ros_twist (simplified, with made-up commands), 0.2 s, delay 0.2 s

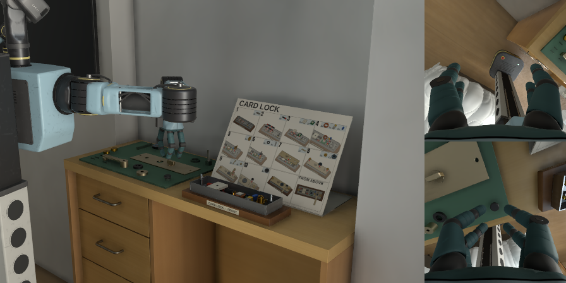R 348 -331 99, -6 0 -100, -53 -85 3, 28, tips 19 -22 131, 19 22 131, -19 22 131, -19 -22 131. L 299 301 257, 0 0 -100, 39 -92 0, 112, tips 19 66 131, 19 -66 131, -19 -66 131, -19 66 131. Base. Camera -1067 -1218 613, 85 44 -27, 46 -89 0

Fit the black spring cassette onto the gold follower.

right_twist: {linear: {x: 0.068, y: 0.247, z: -0.035}, angular: {x: -0.01, y: -0.09, z: 0.81}}
right_gripper: {position: 0.028}
right_thumb: {thumb_x: 0.000, thumb_y: 0.000, thumb_z: 0.000}
right_index: {index_x: 0.000, index_y: 0.000, index_z: 0.000}
right_middle: {middle_x: 0.000, middle_y: 0.000, middle_z: 0.000}
right_ring: {ring_x: 0.000, ring_y: 0.000, ring_z: 0.000}
left_twist: {linear: {x: 0.000, y: 0.000, z: 0.000}, angular: {x: 0.00, y: 0.00, z: 0.00}}
left_gripper: {position: 0.112}
left_thumb: {thumb_x: 0.000, thumb_y: 0.000, thumb_z: 0.000}
left_index: {index_x: 0.000, index_y: 0.000, index_z: 0.000}
left_middle: {middle_x: 0.000, middle_y: 0.000, middle_z: 0.000}
left_ring: {ring_x: 0.000, ring_y: 0.000, ring_z: 0.000}
cmd_vel: {linear: {x: 0.000, y: 0.000}, angular: {z: 0.00}}
